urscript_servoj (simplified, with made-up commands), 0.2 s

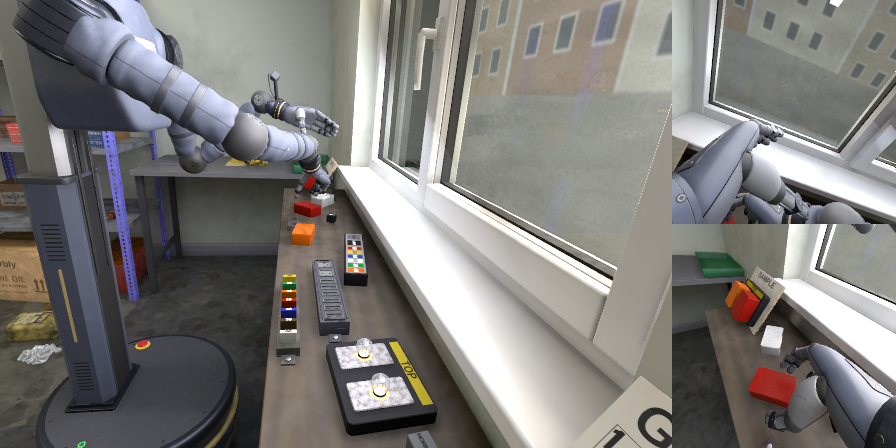R joints 57 -6 -83 61 63 -39 33, 491 245 82, -32 34 -89, 76 64 -3, 65, tips 15 7 124, 24 87 125, 7 87 125, -10 40 66, -21 39 59. L joints 3 20 9 130 38 -63 57, 526 211 293, 45 -74 -50, -88 -46 -11, 96, tips 15 12 123, 21 -106 124, 4 -106 125, -13 -107 122, -28 -104 102. Torso joints 707. Camera 442 -927 376, 12 94 -32, 99 -11 5
right: servoj([0.9970, -0.0963, -1.4519, 1.0671, 1.0959, -0.6844, 0.5786])
right: rq_move(81)
right: set_thumb([0.015, 0.007, 0.124])
right: set_index([0.024, 0.087, 0.125])
right: set_middle([0.007, 0.087, 0.125])
right: set_ring([-0.010, 0.040, 0.066])
right: set_little([-0.021, 0.039, 0.059])
left: servoj([0.0539, 0.3493, 0.1521, 2.2637, 0.6684, -1.1005, 0.9894])
left: rq_move(0)
left: set_thumb([0.015, 0.012, 0.123])
left: set_index([0.021, -0.106, 0.124])
left: set_middle([0.004, -0.106, 0.125])
left: set_ring([-0.013, -0.107, 0.122])
left: set_little([-0.028, -0.104, 0.102])
set_torso([0.707])

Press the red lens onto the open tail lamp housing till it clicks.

right: servoj([0.9883, -0.1949, -1.4545, 0.8814, 1.2533, -0.6220, 0.3455])
right: set_thumb([0.015, 0.006, 0.124])
right: set_index([0.023, 0.088, 0.125])
left: servoj([0.0557, 0.3488, 0.1506, 2.2660, 0.6666, -1.1032, 0.9913])
